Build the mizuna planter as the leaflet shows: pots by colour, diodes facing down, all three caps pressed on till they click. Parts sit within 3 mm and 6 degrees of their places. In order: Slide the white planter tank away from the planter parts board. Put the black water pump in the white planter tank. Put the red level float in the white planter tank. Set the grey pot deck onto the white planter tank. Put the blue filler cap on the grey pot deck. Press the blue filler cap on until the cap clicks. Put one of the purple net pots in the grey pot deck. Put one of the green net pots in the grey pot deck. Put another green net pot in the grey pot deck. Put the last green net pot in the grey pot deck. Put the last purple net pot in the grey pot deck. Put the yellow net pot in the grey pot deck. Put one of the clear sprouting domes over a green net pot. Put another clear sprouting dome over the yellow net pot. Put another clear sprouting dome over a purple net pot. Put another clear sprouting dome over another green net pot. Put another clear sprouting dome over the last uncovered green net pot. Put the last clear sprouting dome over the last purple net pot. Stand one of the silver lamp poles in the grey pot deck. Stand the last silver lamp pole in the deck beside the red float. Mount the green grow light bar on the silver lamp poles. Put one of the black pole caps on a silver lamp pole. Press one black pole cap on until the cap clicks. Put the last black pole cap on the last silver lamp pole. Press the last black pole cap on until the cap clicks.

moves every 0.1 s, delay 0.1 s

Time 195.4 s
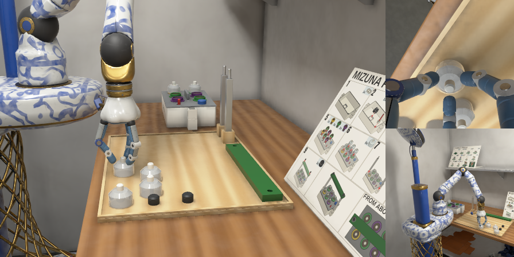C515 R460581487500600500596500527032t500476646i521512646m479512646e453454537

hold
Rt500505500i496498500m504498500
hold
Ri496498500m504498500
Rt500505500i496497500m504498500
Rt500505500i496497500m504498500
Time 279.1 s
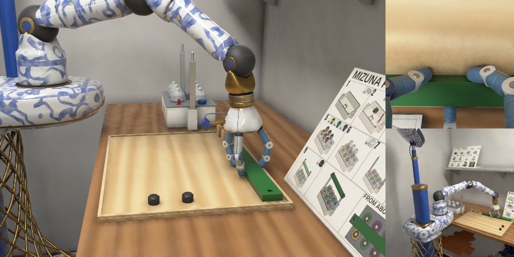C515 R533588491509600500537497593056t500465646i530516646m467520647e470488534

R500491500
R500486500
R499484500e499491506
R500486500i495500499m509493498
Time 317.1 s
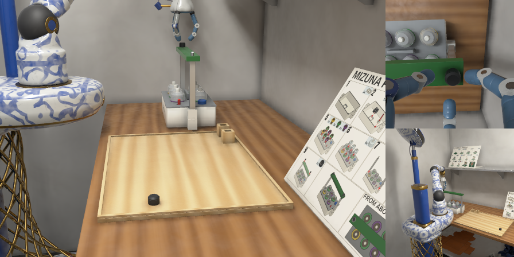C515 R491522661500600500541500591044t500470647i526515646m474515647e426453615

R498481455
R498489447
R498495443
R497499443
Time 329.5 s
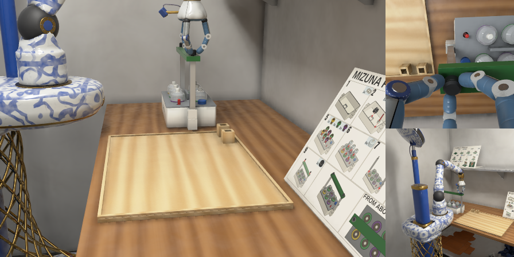C515 R501528588500600500542500591023t500483646i519511646m483510647e425435589

R500493500t500492500i506503500
R500490500i504502500
R500490500t500497500i501500500
R500493500i499499501
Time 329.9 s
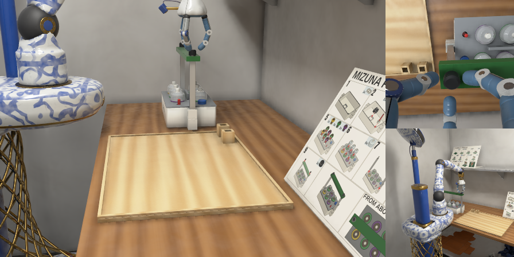C515 R501524589500600500542500591036t500475646i524514646m478513647e424434588

hold
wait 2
Rt500502501i497498500m502498500
Rt500504501i495497500m504497500
hold
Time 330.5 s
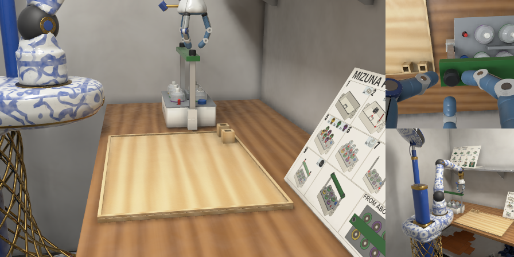C515 R501523589500600500542500591035t500475646i523513647m478513647e424434587

Rt500506500i495497500m505498500
Rt500506500i495497500m505498500
Rt500506500i495497500m505498500
Rt500506500i495497500m505497500
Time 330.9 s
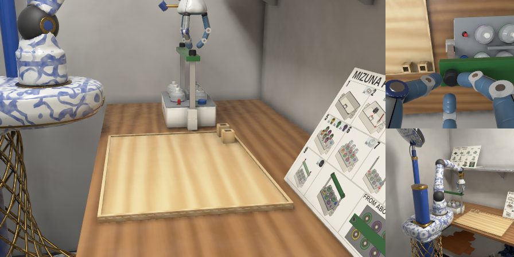C515 R501523589500600500542500591024t500480647i517510647m482510647e424434587

Rt500506500i495497500m505497500
Rt500506500i495497500m505497500
Rt500506500i494497500m505497500
Rt500506499i494497499m505497499
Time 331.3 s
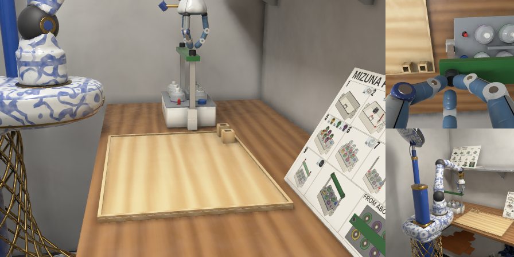C515 R501523589500600500542500591009t500489647i511506647m489507647e424434587

Rt500506499i494497499m505497499
Rm505497500
R500503501t500502499i497498498m502498499
R501506503t500505498i494496497m505496497
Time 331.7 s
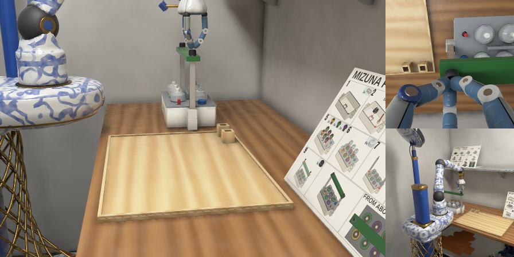C515 R501523589500600500542500591000t500493647i507505648m492505647e424434587

R501505502i493495496m506496496
hold
Rt500508496i491494495m508495495
hold
hold
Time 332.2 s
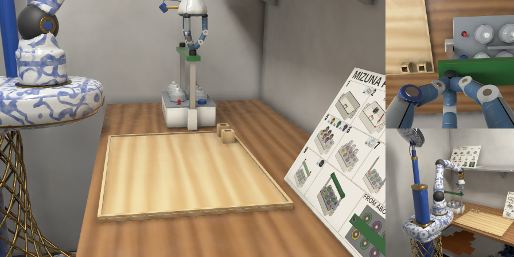C515 R502524589500600500542500591000t500493647i506504647m493504647e425435588

R500505500
R500508500
R500511501
R500512501
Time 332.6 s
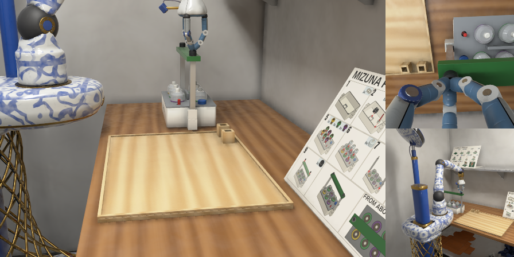C515 R502525589501600500542499591000t500494647i506504647m493504647e425435588

R501512501
hold
R501509501
R500506500e501503505
R500503500e500502505
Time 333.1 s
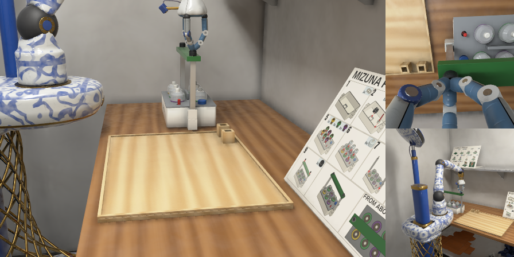C515 R502525589501600500542499591000t500494647i506504647m493504646e425435588

R500502500e501500502
R500501501
hold
hold
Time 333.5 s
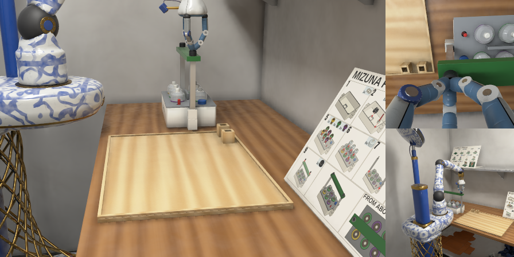C515 R502525589500600500542500591000t500493647i506504647m493504646e425435589

hold
R500500500t500505497i494496496m506497497
R500498500t500496499i502501499m498502499
R500497500t500485500i512507500m488507500
R500497500t500485500i515508500m485508500
Rt500486500m487507501
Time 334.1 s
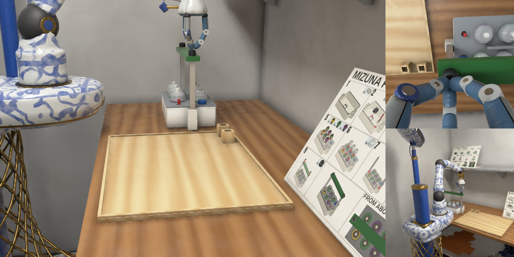C515 R502524589500600500542500591004t500489646i508505646m491505646e424435589

R500499500
R500500500
R500502500
R500504500
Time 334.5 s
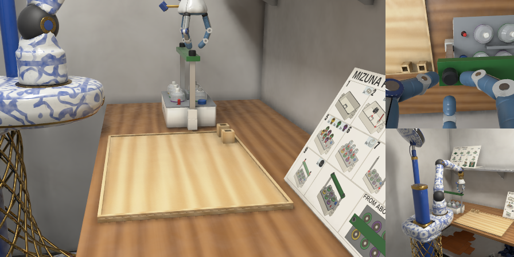C515 R502524589500600500542500591033t500476646i521512647m479512647e424434589

R500504500
R500505500
R499507499
R499508499
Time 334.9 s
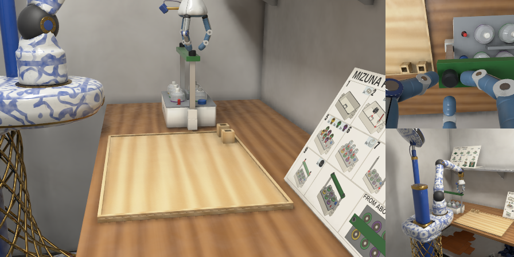C515 R502525589500600500542500591033t500475646i521512647m478512647e425435589

R500507499
R500504499
hold
R500500500
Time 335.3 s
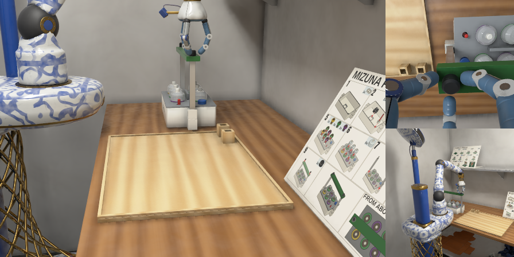C515 R501528589500600500542500591033t500475646i521512647m478512647e426435589

hold
Rt500502500i497498500m503499500
Rt500505500i495497500m505497500
hold
Rt500505500i495497500m505497500
